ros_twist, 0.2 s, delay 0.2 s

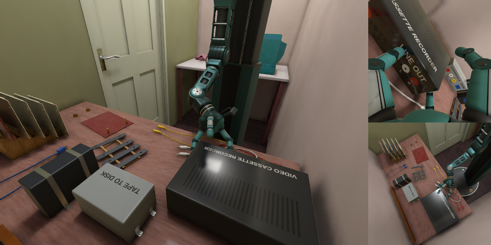R 425 235 88, 77 59 -25, 64 -68 35, 121, tips 0 -67 152, 58 34 152, -63 36 152. Base. Camera 791 463 438, -62 -59 -52, -70 72 1

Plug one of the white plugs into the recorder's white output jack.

twist: {linear: {x: 0.017, y: 0.018, z: 0.004}, angular: {x: 0.02, y: 0.00, z: 0.03}}
gripper: {position: 0.107}
thumb: {thumb_x: 0.000, thumb_y: -0.006, thumb_z: 0.001}
index: {index_x: 0.000, index_y: 0.000, index_z: 0.000}
middle: {middle_x: 0.005, middle_y: -0.004, middle_z: 0.000}
cmd_vel: {linear: {x: 0.000, y: 0.000}, angular: {z: 0.00}}
